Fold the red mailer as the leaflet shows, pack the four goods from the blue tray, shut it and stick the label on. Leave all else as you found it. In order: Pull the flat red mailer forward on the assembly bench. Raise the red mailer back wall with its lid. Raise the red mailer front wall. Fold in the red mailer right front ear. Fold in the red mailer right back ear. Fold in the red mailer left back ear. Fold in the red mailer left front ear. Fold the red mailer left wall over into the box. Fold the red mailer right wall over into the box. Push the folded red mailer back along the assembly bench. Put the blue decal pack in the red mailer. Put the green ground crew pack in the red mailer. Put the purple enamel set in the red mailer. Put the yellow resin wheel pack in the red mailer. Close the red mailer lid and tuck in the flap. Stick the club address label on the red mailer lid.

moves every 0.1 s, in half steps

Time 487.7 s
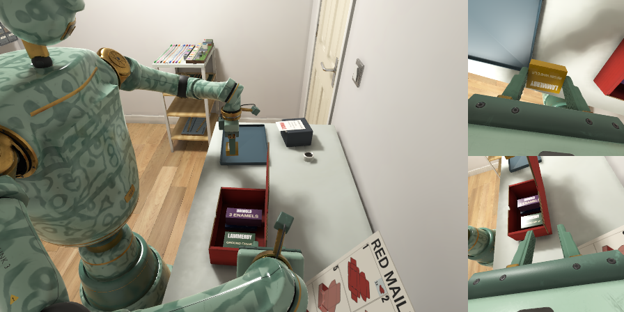C537 R516626343508562578600500490040e440600289 L496646460500600501501501400059e450608513

L505498387498504499500e558514426
L506500385498506499500e556512421
L505500387e553508416
L505498387498504499500e546506410
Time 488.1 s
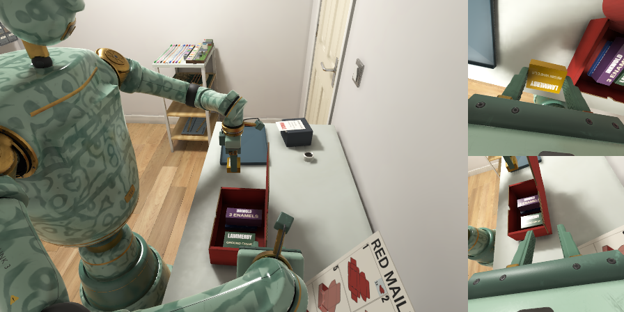C537 R516626343508562578600500490040e440600289 L498647437500600500498500400059e462610496

L505498387500504500500e541504406
L506498385500506500500e535502400
L503500386498506499500e527502399
L504498384e519500397
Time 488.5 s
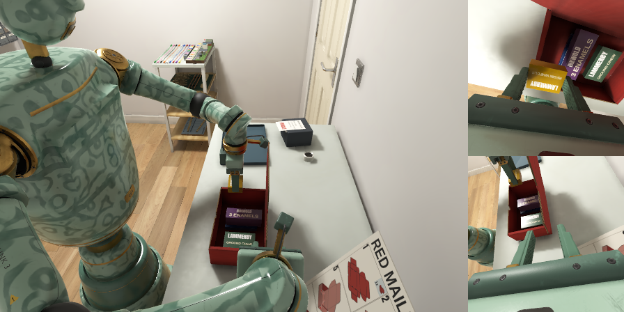C537 R516626343508562578600500490040e440600289 L499646413500600501494501400059e470610476

L506498385498504499500e512498391
L506498385498504499500e505496387
L505500389498506499500
L503500409
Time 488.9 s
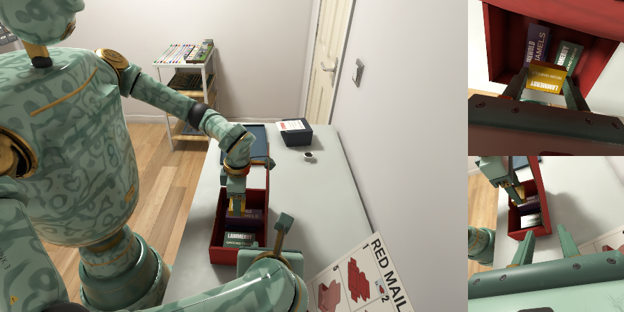C537 R516626343508562578600500490040e440600289 L501646389499600501491501400059e471609452

L503500434
L502500467
L501498490
L500500500
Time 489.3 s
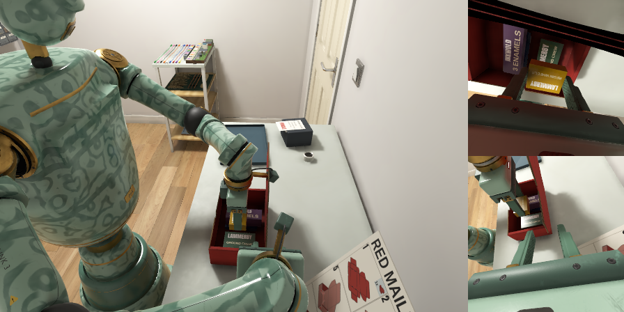C537 R516626343508561578600500490040e440600289 L501646380500600500491500400059e470607443

hold
L500504500
L501528496
L500554494
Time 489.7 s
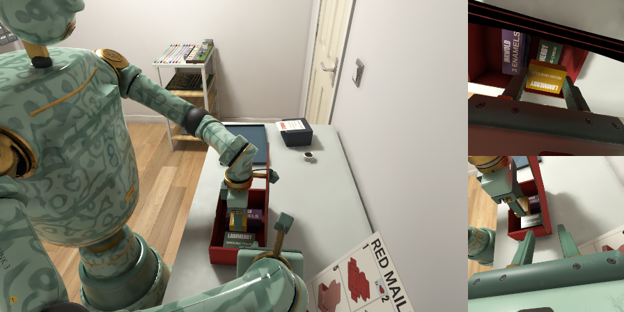C537 R516626343508561578600500490040e440600289 L501649379500600500491500400059e470608443

L500568494
L501566498
L498558499
L498542501500502500515
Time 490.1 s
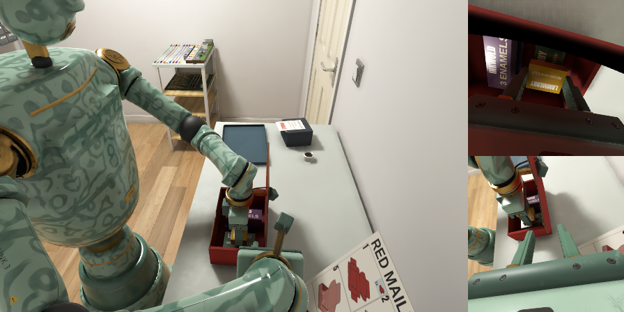C537 R516626343508562578600500490040e440600289 L501662379500600500491500400059e466613441

L499522502
hold
hold
hold
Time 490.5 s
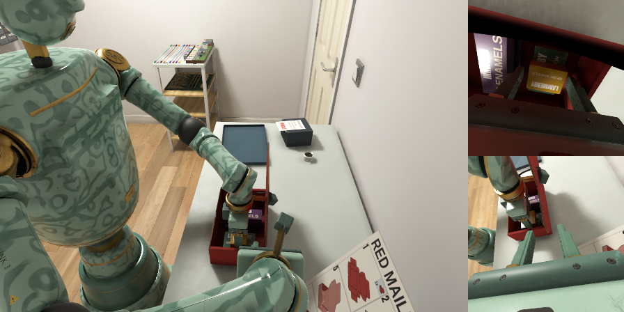C537 R516626343508561578600500490040e440600289 L501665379500600500490500401074e465614441

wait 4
L498498501
hold
hold
hold
E491500
E468500
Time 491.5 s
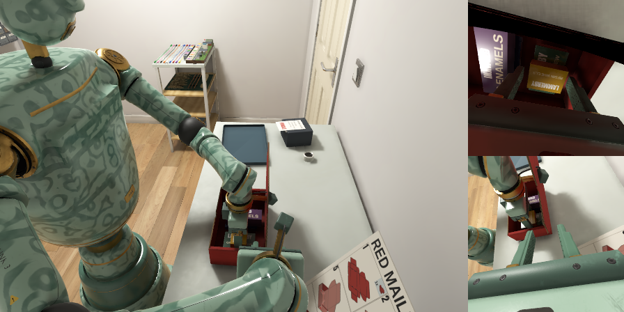C537 R516626343508561578600500490040e440600289 L501665379500600500490500401074e465615441

E439500
E418500
E417500
E439500
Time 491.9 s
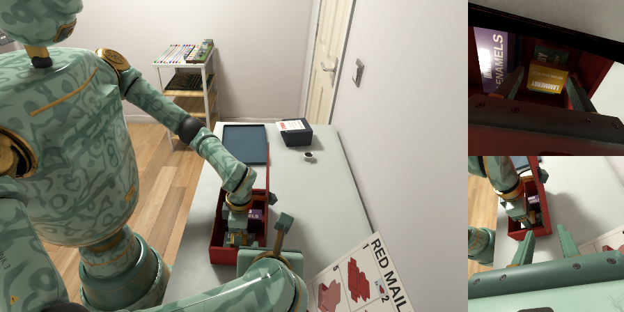C537 R516626343508561578600500490040e440600289 L501665379500600500490500401074e465614441

hold
hold
hold
hold
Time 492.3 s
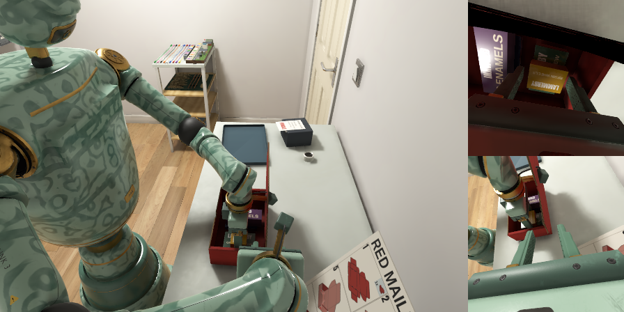C537 R516626343508561578600500490040e440600289 L501665379500600500490500401074e465614441

hold
hold
L496468500
L490436503
L489410507498502498500
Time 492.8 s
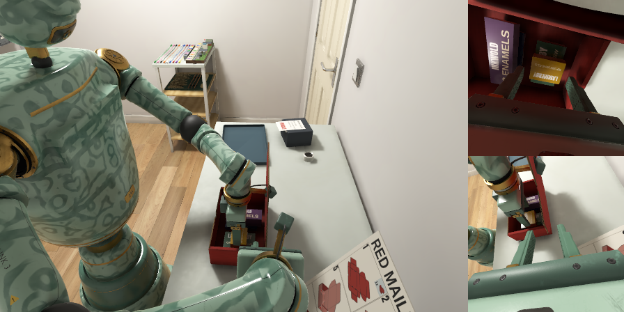C537 R516626343508561579600500490040e440600289 L500657379500600500489500401074e466613442

L490406519496506496497e523476530
L499424548491518491500e517496563
L510450577484532486497e504518596
L517470597480540482500e486536612
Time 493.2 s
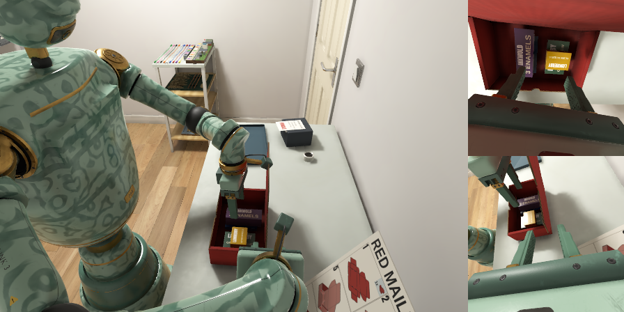C537 R516626343508561579600500490040e440600289 L501643390507599490473492404068e469612455

L519476601478542480497e472540612
L519480601480542480500e461540607
L517480599480542480497e454536597
L517480599480542480500e448532592
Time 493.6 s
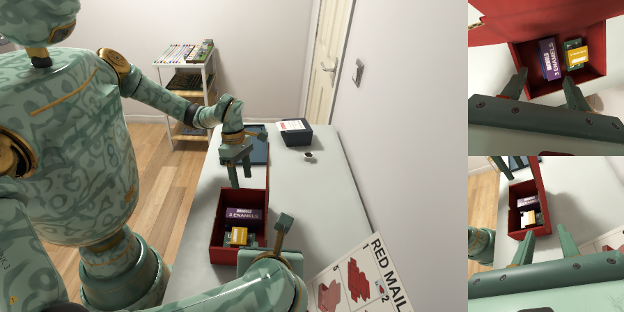C537 R516626343508561579600500490040e440600289 L504638410516594471444484419062e462620477

L517480599478542480497e445526584
L517478599478542480500e444520575
L517478597478544480497e448514562
L525478582476548479500e462510540
